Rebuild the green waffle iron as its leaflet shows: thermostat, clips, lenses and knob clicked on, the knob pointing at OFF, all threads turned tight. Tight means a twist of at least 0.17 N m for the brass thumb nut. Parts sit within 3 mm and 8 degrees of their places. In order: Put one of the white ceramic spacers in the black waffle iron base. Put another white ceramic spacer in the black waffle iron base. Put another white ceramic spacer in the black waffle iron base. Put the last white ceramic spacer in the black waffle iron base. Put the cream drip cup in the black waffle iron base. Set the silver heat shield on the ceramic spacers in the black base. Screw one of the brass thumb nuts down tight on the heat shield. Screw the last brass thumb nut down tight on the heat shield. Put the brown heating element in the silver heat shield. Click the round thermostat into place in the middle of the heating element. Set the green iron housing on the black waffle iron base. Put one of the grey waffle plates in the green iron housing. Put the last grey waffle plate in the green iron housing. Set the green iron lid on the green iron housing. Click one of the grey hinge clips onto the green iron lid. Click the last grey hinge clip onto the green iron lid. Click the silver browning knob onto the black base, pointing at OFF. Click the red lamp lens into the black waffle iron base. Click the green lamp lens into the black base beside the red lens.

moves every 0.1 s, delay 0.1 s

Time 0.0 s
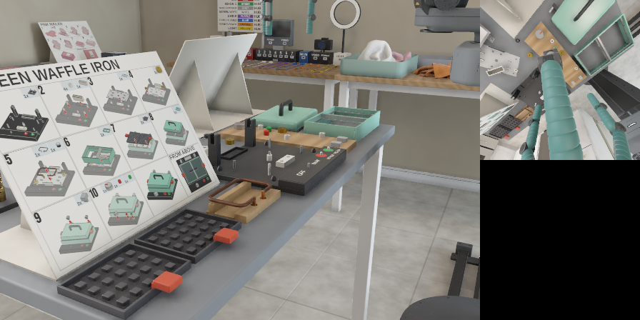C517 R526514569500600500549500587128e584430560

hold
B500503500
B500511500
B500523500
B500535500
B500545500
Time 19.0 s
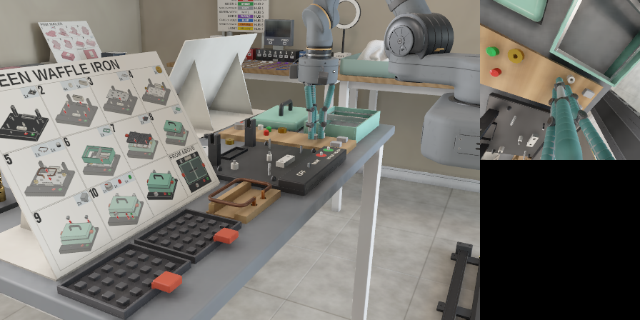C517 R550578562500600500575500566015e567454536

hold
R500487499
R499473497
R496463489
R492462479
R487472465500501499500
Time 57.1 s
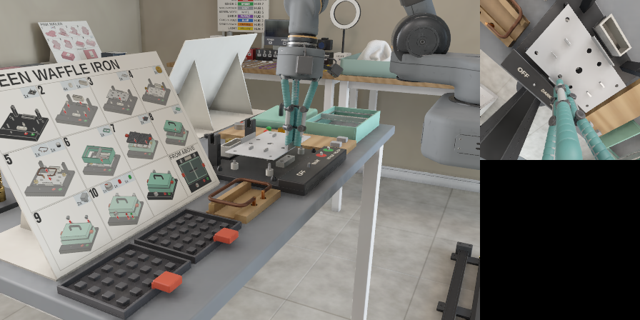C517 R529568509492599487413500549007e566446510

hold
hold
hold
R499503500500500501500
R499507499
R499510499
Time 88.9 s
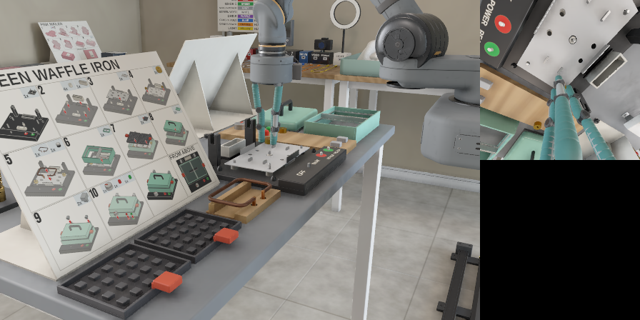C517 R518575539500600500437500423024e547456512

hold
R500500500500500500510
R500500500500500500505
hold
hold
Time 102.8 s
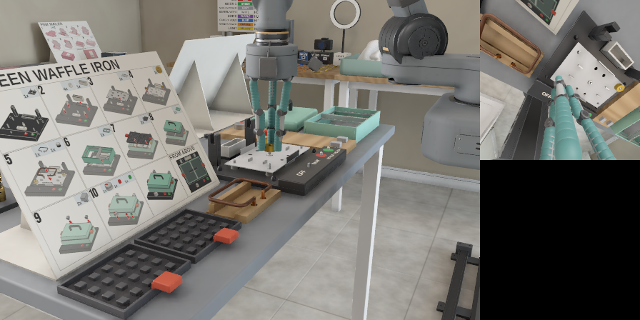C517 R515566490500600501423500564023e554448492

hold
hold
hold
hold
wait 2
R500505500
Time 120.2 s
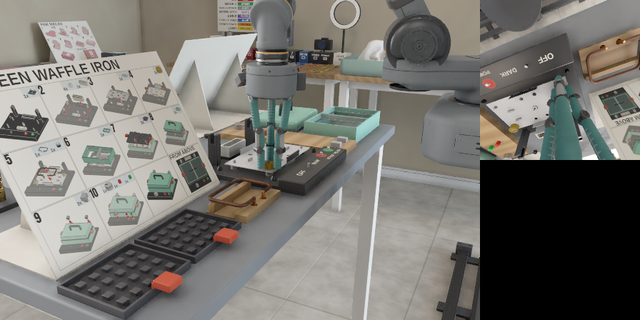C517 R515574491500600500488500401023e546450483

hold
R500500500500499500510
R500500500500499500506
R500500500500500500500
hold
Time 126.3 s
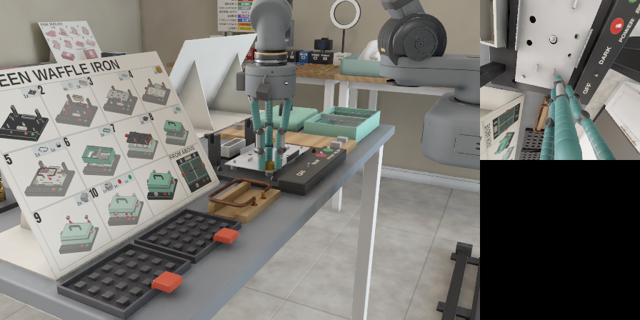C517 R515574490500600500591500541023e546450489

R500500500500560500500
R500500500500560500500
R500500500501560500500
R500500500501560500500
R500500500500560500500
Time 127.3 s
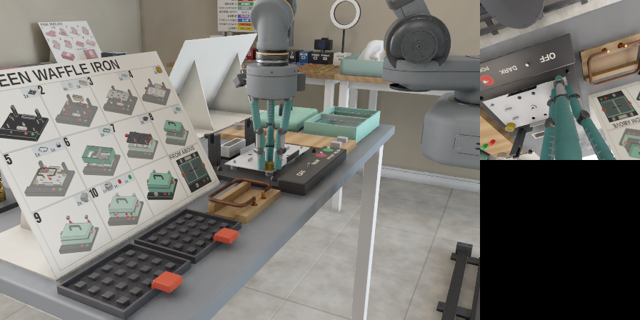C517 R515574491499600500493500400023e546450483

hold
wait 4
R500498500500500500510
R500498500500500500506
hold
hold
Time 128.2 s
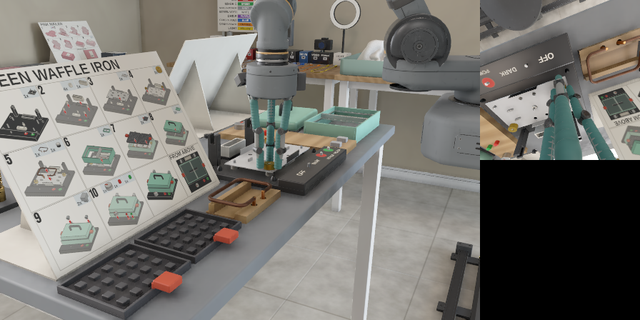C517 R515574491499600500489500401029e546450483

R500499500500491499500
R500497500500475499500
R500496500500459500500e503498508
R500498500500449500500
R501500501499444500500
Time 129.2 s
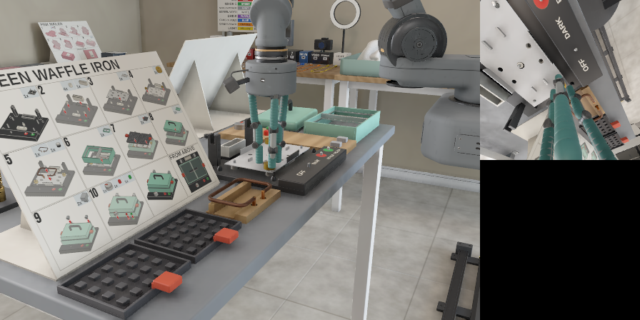C517 R515573491501600500596499473030e547450488

R499500500500442500500
R500500500499442500500
R500500501499443500500
R500500501499443500500
R500500500499442500500
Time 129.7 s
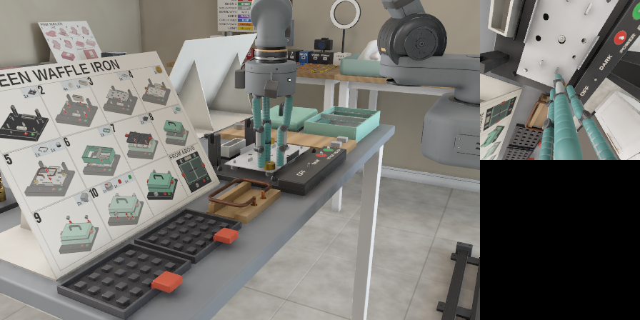C517 R515573491500600500570499571030e548450490

R500500500499442500500
R500500500500442500500
R500500500500442500500
R500500500500442500500
R500500500499442500500
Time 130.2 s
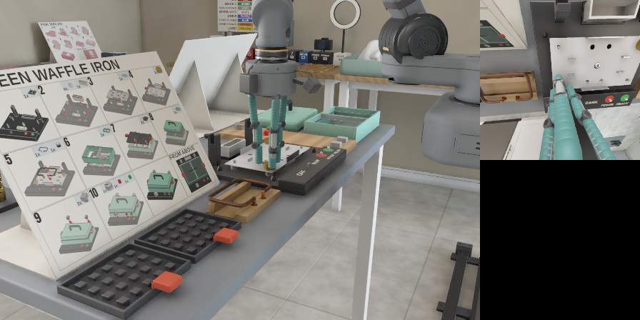C517 R515573491500600501470499595030e549451492

R500500500499442500500
R500500500500442500500
R500500500500442500500
R500500500500442500500
R500500501500443500500
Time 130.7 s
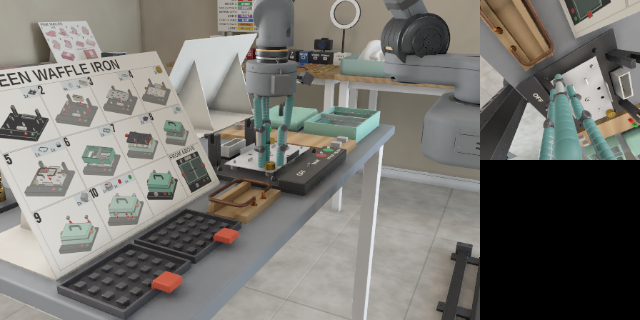C517 R515573490500600500402500519030e550452494

R500500501500442500500
R500501500500446500500
R500503500500452500500
R500504500500466500487
R499502500500484500500
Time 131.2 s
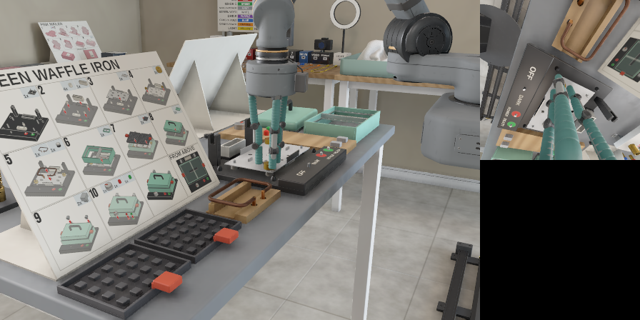C517 R515573491500600500432500427030e551453495

hold
hold
hold
hold
R499500501500513500492
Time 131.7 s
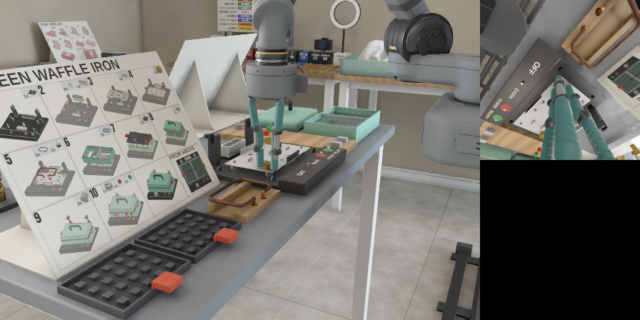C517 R515574490500600500443500418023e550453495

R499500501500535500500
R499500501500551500500
R499500501500556500500
R499500501500557500500
R499500501501557500500
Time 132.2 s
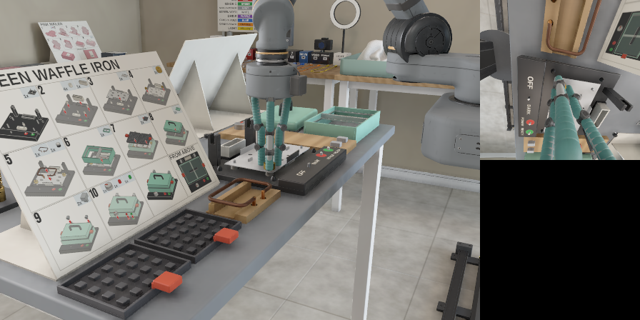C517 R515574490500600500405500468023e550453495

R499500501501557500500
R499500501500557500500
R499500501500557500500
R499500501500557500500
R499500501500557500500
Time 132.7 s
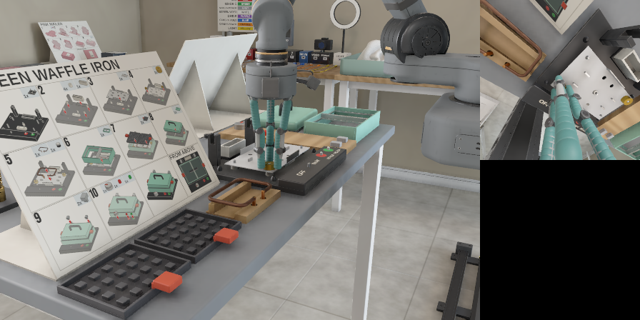C517 R515574490500600500425500566023e548452493

R499500501501556500500
R499500501501556500500
R500500501500557500500
R500500501500557500500
R500500501500556500500
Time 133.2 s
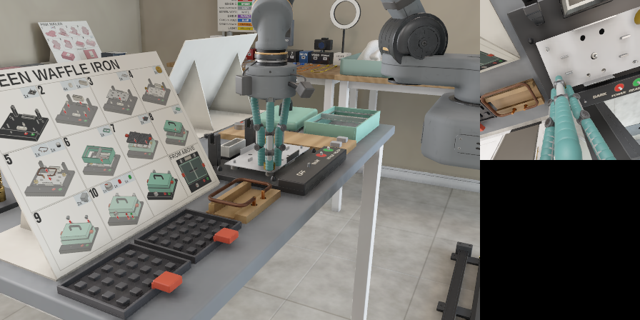C517 R515574490500600500519500598023e547451492

R500500501501556500500
R500500501501556500500
R500500501500556500500
R500500501500556500500
R500500501501556500500
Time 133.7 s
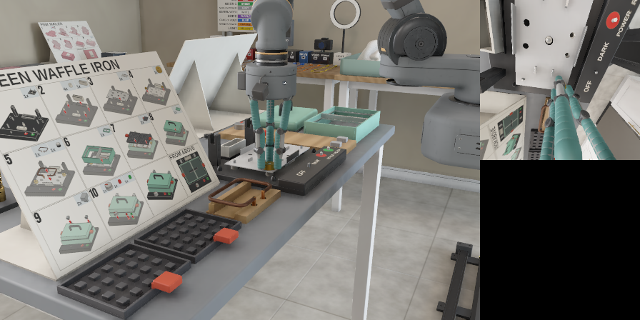C517 R515574490500600499594500533023e546450489

R500500500501556500500
R500500500500556500500
R500500500500556500500
R500500501500544499500
R500500501501522499500
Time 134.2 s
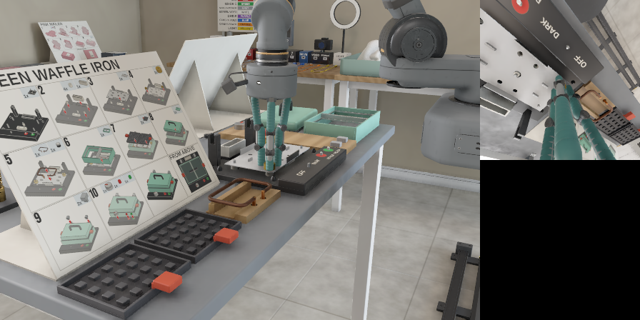C517 R515574491499600499577500436024e546450487

hold
R500500500500502500500
hold
hold
R500500501500510500500
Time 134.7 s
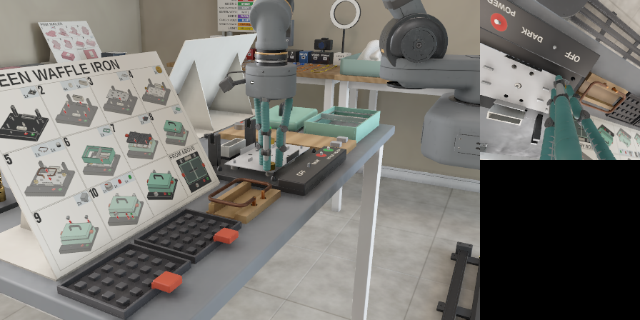C517 R515574491500600500564500423024e546450486

R500500501500519500500
R500501500500515500500
hold
R500500500500501500500
hold
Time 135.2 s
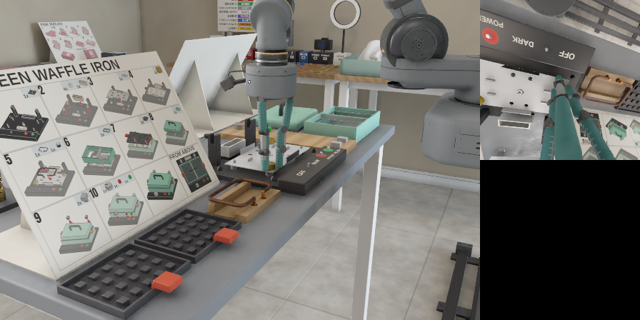C517 R515574491500600499549499413024e545450486

R500500500500501500500
R500500500500509500500
R500500500500517500500
R500500500500513500500
hold
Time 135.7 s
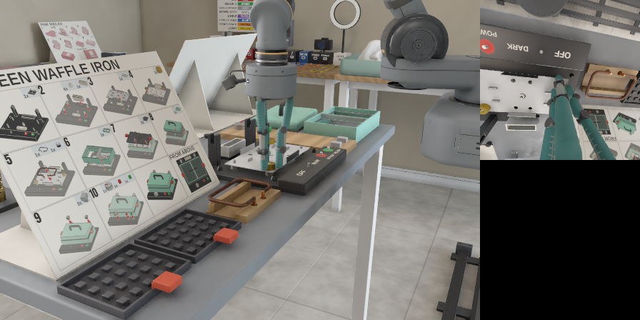C517 R515574491500600499535499406023e545450485

hold
R500500500501501500500
hold
R500500500500506500500
R500500500500515500500
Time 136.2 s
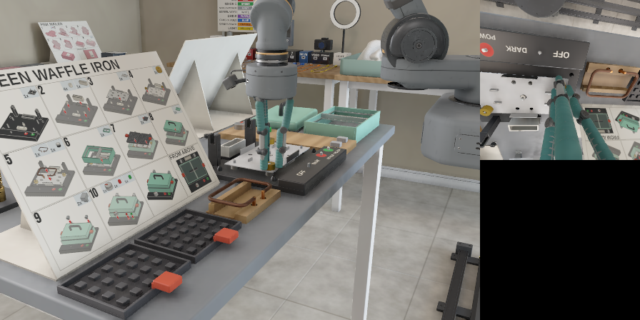C517 R515574491500600500533500406023e546450485

R500500500500517500500
R500500500500511500500
hold
R500500500500503500500
hold
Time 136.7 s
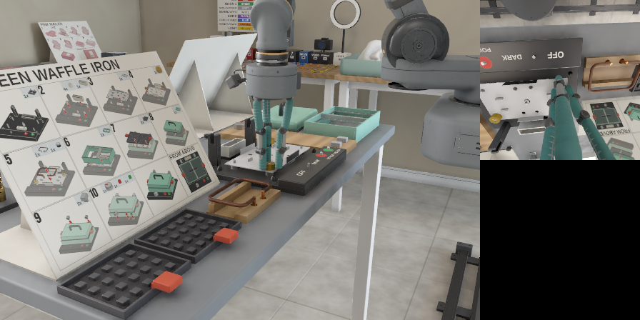C517 R515574491500600500518500402024e546450484

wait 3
R500501500
hold
hold
R500501500500501500510
R500501500500501500506
hold
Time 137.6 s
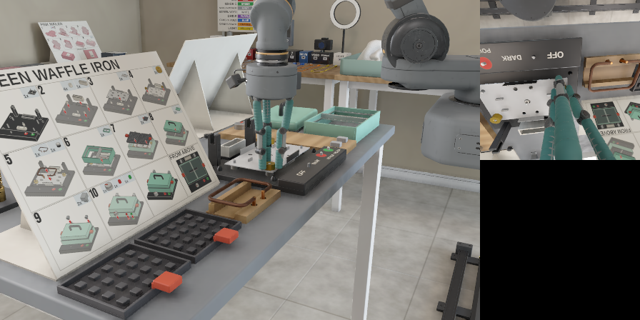C517 R515574491500600500517500401026e545450484

hold
R500499501500493500500
R500496501500479500500
R499495501500466500500
R498497500500456501500
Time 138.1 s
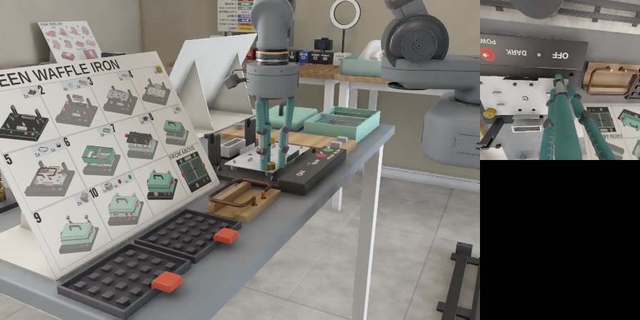C517 R515574491500600500529500404030e546450485

R499501500500455500500
R500504500500460500500
R500504500499472500487
hold
R500500500500497500500
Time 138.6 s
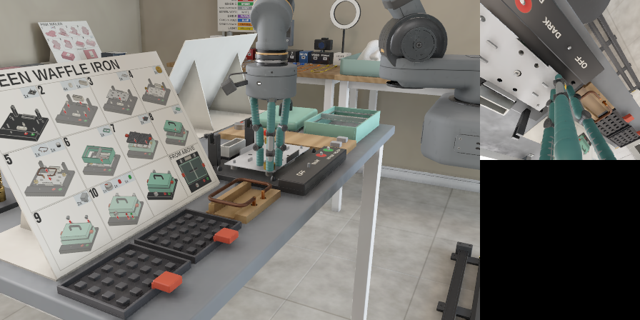C517 R515574491500600500586500449026e546450486

hold
hold
hold
R500500500500512500500
R500500500500532500500
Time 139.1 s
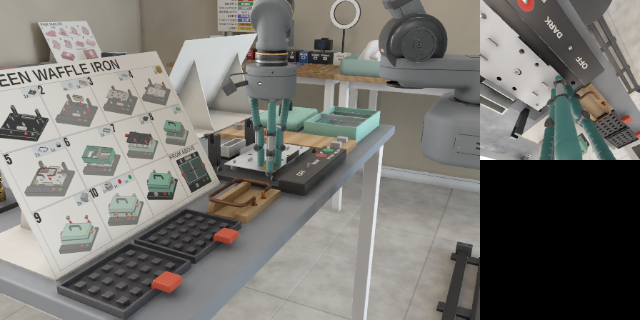C517 R515574491500600500585500448024e546450486

R500500500500536500500
R500500500500520500500
R500500501500506500490
hold
R500500501500501500500
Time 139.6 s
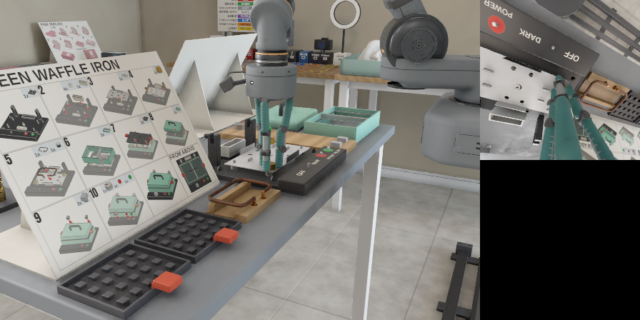C517 R515574491500600500561500421024e545450485

hold
hold
R500500500500501500510
R500500500500501500506
hold
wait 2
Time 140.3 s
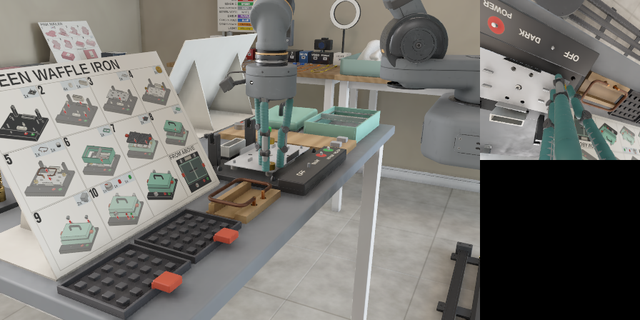C517 R515574491500600500560500420030e545450486

R500500500
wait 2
R500488500
R499476498500499500540
R496471487500495500540e521491494
R491475473500490500540
R487485461500486499540
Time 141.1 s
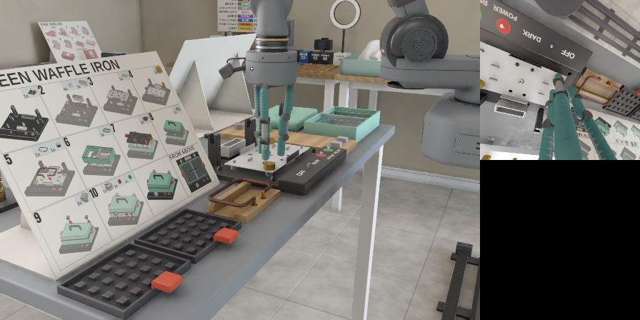C517 R514568490500600500561500421033e552447484

R484495453500484499540
R483500451500483500540
R484502453500483500540
R487507461499486500540
R490513471499490500540
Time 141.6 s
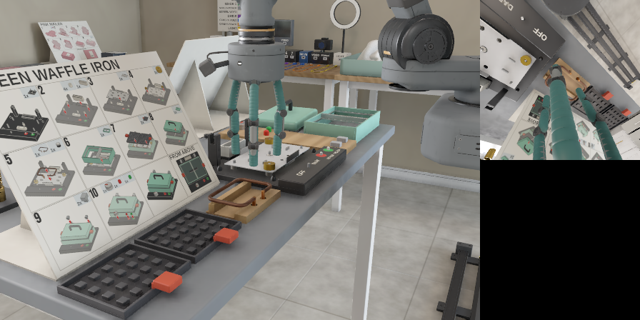C517 R506563465500600501582500443080e548449471

R494517485499494501537
R498516495
R501509500
hold
hold
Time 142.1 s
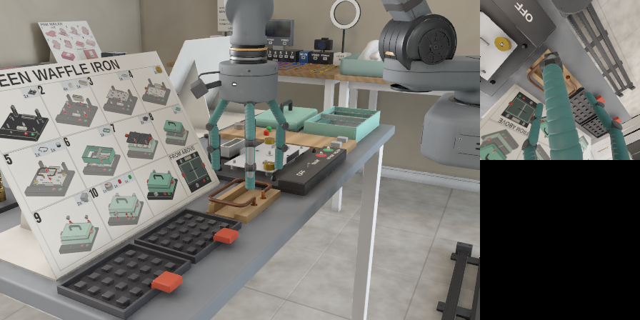C517 R503570457500600500587500451125e542452466

hold
hold
R499510502500501500500
R499521504
R499524503500501500500
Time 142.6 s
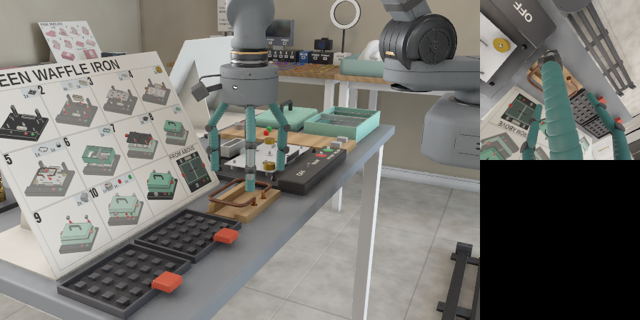C517 R503572458500600500587500451126e541453466

R499520501
R501512500
R501504500
hold
R500499500500500500474
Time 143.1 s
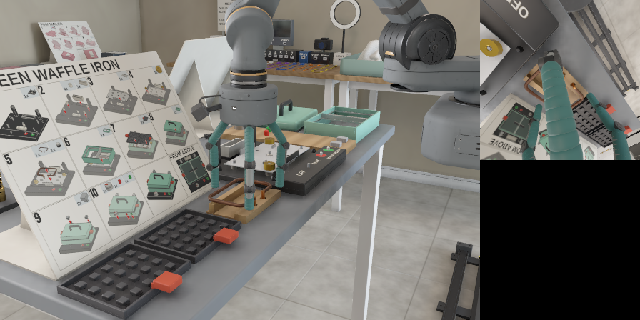C517 R503580459500600500587500450126e536457465

R500500500
hold
hold
hold
hold
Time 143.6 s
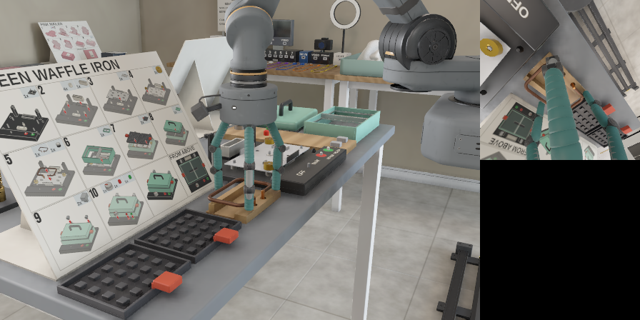C517 R503580459500600500587500450110e536457465

hold
hold
R500488500
R500474501
R502462508
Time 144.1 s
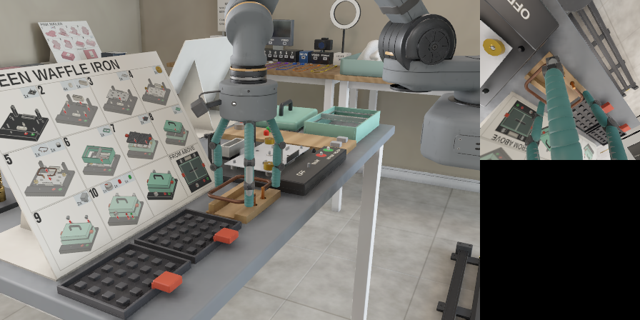C517 R503576459500600500587500450109e537456465

R506460518
R510470532
R514484545
R516494551
R516498552
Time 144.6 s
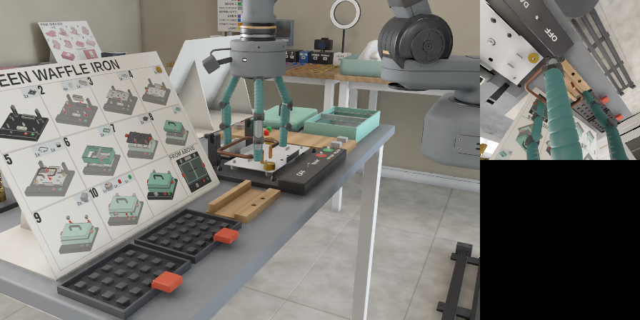C517 R508561474499600499587500450109e551447475

R516500551
R516500551
R516500551
R515501549
R512508542
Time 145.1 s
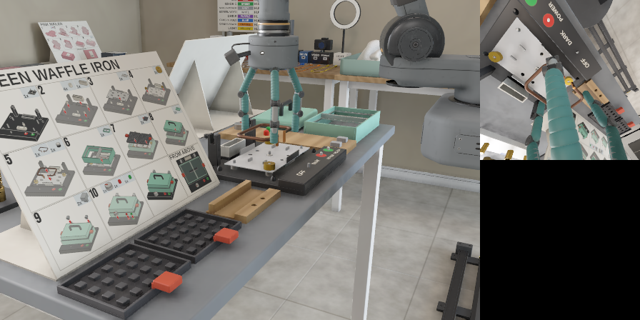C517 R517561501500600499587500450109e558445491

R510516531
R505519516
R501516505
R500509500
hold
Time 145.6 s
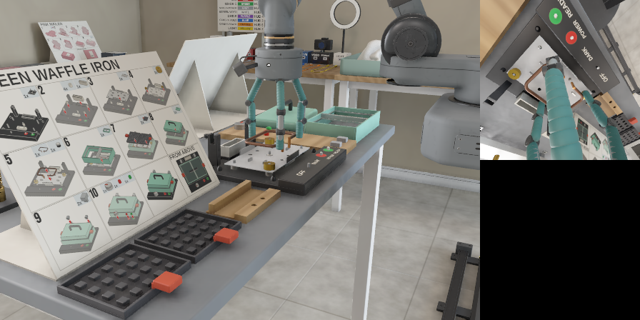C517 R520569512500600500587499450109e555448500

hold
hold
R500500500
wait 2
R500503501500500501500
R501508501
R501510501
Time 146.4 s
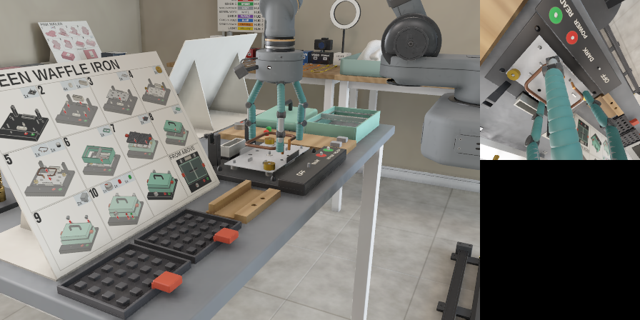C517 R521570513499600500587500450109e554448500

R500511501
R500511500500499501500
R500510500
R500505500
hold
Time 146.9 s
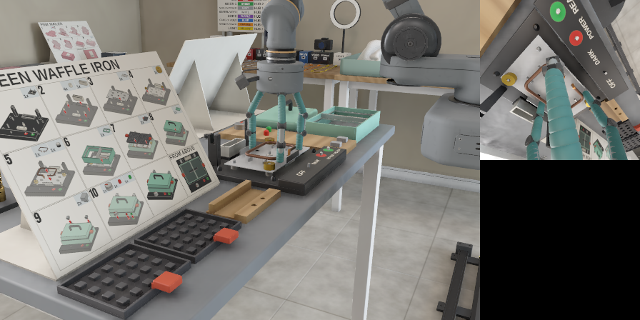C517 R521576513499600500587501451109e550450502

R500500500
hold
R500500500500500500510
R500500500500500500506
hold
hold
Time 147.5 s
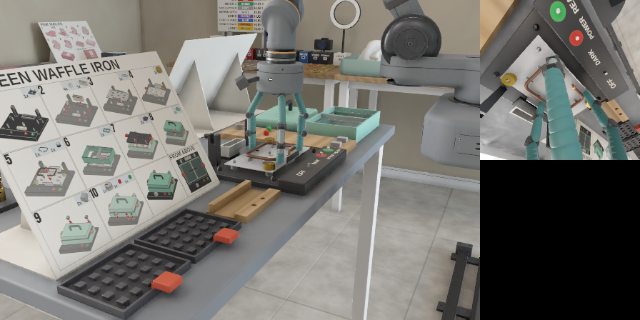C517 R521576513499600500587501451113e549451502

hold
hold
R500487500
R498475503500500500460
R490472514500497500460
R481477527501493500460
